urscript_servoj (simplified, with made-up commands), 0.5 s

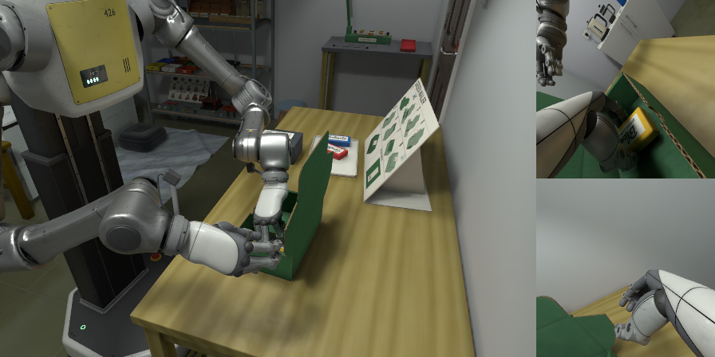R joints 11 30 -15 116 34 -48 72, 654 -195 956, 29 82 -50, 94 -33 0, 30, tips 15 27 134, 25 74 136, 7 73 135, -11 44 71. L joints 38 27 -59 99 44 -52 -26, 596 -19 788, 31 1 -95, -4 100 0, 50, tips 13 -17 134, 26 -83 135, 7 -83 135, -11 -47 60. Torso joints 768. Base. Camera 875 -633 1403, -37 76 -54, 90 44 0
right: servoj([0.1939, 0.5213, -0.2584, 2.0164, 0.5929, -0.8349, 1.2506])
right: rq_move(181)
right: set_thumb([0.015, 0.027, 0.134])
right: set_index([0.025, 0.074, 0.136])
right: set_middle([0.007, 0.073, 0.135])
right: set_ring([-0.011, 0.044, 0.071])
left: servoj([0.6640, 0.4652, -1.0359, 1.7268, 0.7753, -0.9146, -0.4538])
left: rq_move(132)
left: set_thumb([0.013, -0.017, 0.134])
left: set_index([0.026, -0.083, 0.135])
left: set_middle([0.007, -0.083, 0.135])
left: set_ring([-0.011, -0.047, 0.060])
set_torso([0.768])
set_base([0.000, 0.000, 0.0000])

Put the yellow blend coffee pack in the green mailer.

left: servoj([0.6579, 0.4605, -1.0401, 1.7136, 0.7689, -0.9010, -0.4606])
left: rq_move(127)
left: set_thumb([0.013, -0.015, 0.134])
left: set_index([0.026, -0.083, 0.136])
left: set_middle([0.006, -0.084, 0.135])
left: set_ring([-0.011, -0.046, 0.060])
set_base([0.000, 0.000, 0.0002])
